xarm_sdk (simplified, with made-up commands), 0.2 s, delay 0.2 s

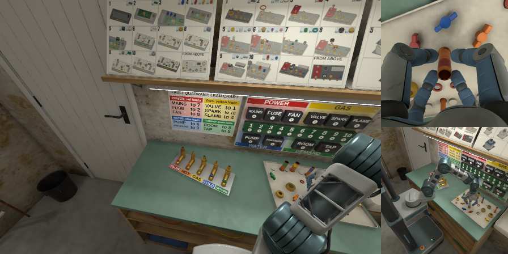R 471 -368 63, 0 0 -100, 88 47 0, 35, tips 0 -27 157, 27 0 158, 0 27 157, -26 0 158. Base. Camera 25 180 735, 78 15 -61, 19 -98 0
arm.set_servo_cartesian([470.7, -368.4, 63.1, -179.8, -0.1, 118.0])
arm.set_gripper_position(184)
arm.move_thumb(0.0, -27.0, 157.3)
arm.move_index(26.6, 0.0, 157.7)
arm.move_middle(0.0, 26.7, 157.3)
arm.move_ring(-26.5, 0.0, 157.7)
base.move(0.0, 0.0, 0.0)

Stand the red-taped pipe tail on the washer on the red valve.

arm.set_servo_cartesian([470.9, -368.6, 47.8, -179.8, 0.1, 118.0])
arm.set_gripper_position(175)
arm.move_thumb(0.0, -24.9, 157.3)
arm.move_index(23.6, 0.0, 157.7)
arm.move_middle(0.0, 24.2, 157.3)
arm.move_ring(-23.3, 0.0, 157.7)
